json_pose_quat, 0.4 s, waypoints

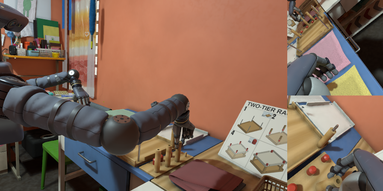R 634 -392 86, 0 0 -100, 94 35 0, 13, tips 15 30 124, 24 56 125, 6 60 125, -10 40 62, -21 40 56. L 489 245 103, 0 0 -100, -4 100 0, 50, tips 15 -15 124, 21 -79 125, 4 -79 125, -12 -80 122, -28 -82 109. Base. Camera -44 -883 432, 67 72 -18, 74 -67 7
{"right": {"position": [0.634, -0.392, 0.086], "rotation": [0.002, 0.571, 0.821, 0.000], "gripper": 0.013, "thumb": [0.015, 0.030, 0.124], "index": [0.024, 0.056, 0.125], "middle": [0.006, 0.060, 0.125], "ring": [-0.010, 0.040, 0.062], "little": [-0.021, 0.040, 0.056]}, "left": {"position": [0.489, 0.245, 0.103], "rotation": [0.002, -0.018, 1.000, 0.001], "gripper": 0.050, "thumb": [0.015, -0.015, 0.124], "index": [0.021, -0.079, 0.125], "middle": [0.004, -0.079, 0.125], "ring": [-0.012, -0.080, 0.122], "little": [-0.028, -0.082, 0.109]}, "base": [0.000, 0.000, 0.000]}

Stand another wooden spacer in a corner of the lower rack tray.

{"right": {"position": [0.634, -0.392, 0.088], "gripper": 0.000, "thumb": [0.016, 0.043, 0.120], "index": [0.023, 0.049, 0.123], "middle": [0.006, 0.052, 0.122], "ring": [-0.010, 0.040, 0.059], "little": [-0.021, 0.040, 0.053]}, "left": {"position": [0.488, 0.245, 0.103]}}
